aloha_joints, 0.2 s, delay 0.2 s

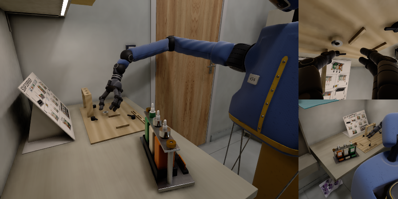R joints 114 65 -122 104 -38 22 1, 818 -347 68, 31 58 -75, -75 63 18, 70, tips 0 -49 177, 15 44 178, -15 44 178. Torso joints 558. Base. Camera 733 552 401, -17 -93 -31, -98 18 0
[1.984, 1.141, -2.131, 1.814, -0.662, 0.378, 0.009, 0.46, 0.000, -0.049, 0.177, 0.015, 0.044, 0.178, -0.015, 0.044, 0.178, 0.558, 0.000, 0.000, 0.000]

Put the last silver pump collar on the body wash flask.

[2.060, 0.926, -2.154, 1.715, -1.027, 0.343, 0.134, 0.30, 0.000, -0.036, 0.177, 0.015, 0.032, 0.178, -0.015, 0.032, 0.178, 0.556, 0.000, 0.000, -0.001]
